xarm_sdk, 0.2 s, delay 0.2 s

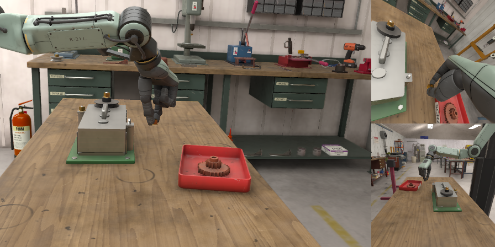R 298 -546 114, 0 0 -100, 95 -30 0, 2, tips 19 41 149, 21 71 151, 8 54 76, -13 52 67. Base. Camera -639 -775 364, 95 15 -26, 17 -98 6
arm.set_servo_cartesian([298.3, -545.7, 114.3, -179.9, 0.3, 72.5])
arm.set_gripper_position(17)
arm.move_thumb(19.1, 40.8, 148.6)
arm.move_index(21.3, 70.6, 150.5)
arm.move_middle(8.0, 53.9, 76.0)
arm.move_ring(-13.3, 51.7, 67.2)
base.move(0.0, 0.0, 0.0)

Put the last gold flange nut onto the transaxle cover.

arm.set_servo_cartesian([301.3, -532.8, 125.6, -179.9, -0.1, 89.0])
arm.set_gripper_position(0)
arm.move_thumb(21.6, 53.9, 144.8)
arm.move_index(23.2, 57.0, 145.8)
arm.move_middle(8.0, 53.5, 76.5)
arm.move_ring(-13.2, 51.7, 67.1)
base.move(0.2, 0.0, 0.0)
